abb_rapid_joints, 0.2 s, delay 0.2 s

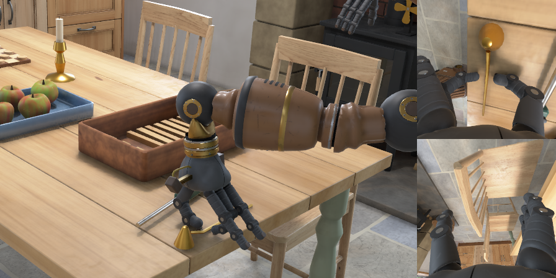R joints 58 0 67 0 -114 -90, 733 -238 228, 20 0 -98, 0 100 0, 126, tips 0 -75 145, 23 74 147, 0 74 147, -23 74 147. L joints 28 49 52 38 -100 156, 459 683 3, -17 -1 -99, 98 7 -17, 23, tips 0 21 128, 23 -100 131, 0 -20 131, -23 -100 131. Torso joints 691. Camera -191 1434 581, 61 -70 -37, -73 -68 7
T_ROB_R: MoveAbsJ [58.4,0.1,67.5,0.3,-114.4,-89.9], vmax, fine, tool0;
T_ROB_R: g_MoveTo 126.1;
T_ROB_R: Set_thumb [0.0,-75.3,145.1];
T_ROB_R: Set_index [23.0,73.6,146.7];
T_ROB_R: Set_middle [0.0,73.6,146.7];
T_ROB_R: Set_ring [-23.0,73.6,146.7];
T_ROB_L: MoveAbsJ [27.5,49.3,52.3,38.2,-99.6,155.9], vmax, fine, tool0;
T_ROB_L: g_MoveTo 22.9;
T_ROB_L: Set_thumb [0.0,20.7,127.7];
T_ROB_L: Set_index [23.0,-100.1,131.4];
T_ROB_L: Set_middle [0.0,-19.9,130.8];
T_ROB_L: Set_ring [-23.0,-100.1,131.4];
Set_torso [691.3];

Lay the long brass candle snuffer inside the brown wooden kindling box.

T_ROB_R: MoveAbsJ [58.5,0.0,67.3,0.1,-114.3,-89.9], vmax, fine, tool0;
T_ROB_L: MoveAbsJ [28.0,48.9,51.1,37.6,-99.4,155.3], vmax, fine, tool0;
T_ROB_L: g_MoveTo 10.1;
T_ROB_L: Set_thumb [0.0,15.3,129.1];
T_ROB_L: Set_index [23.0,-102.2,129.3];
T_ROB_L: Set_middle [0.0,-11.3,130.8];
T_ROB_L: Set_ring [-23.0,-102.2,129.3];
